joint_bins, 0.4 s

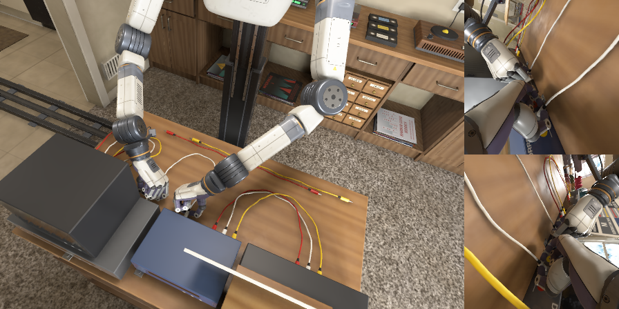R joints 26 18 -41 67 53 -39 -82, 605 -96 825, 52 -10 -85, 9 99 -6, 3, tips 16 33 107, 19 57 108, 7 45 62, -10 43 56, -22 41 51. L joints 41 16 -67 57 72 -30 -85, 618 29 827, 54 2 -84, 8 99 7, 3, tips 20 -33 107, 19 -57 108, 7 -45 62, -10 -43 56, -22 -42 51. Torso joints 871. Camera 916 187 1572, -60 -10 -79, -30 95 10

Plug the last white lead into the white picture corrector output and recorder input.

123 130 128 135 124 129 132 13 129 130 128 127 129 128 128 126 134 128 125 131 127 128 130 125 133 127 137 122 128 137 14 126 126 128 127 126 128 128 129 133 128 130 131 128 130 131 128
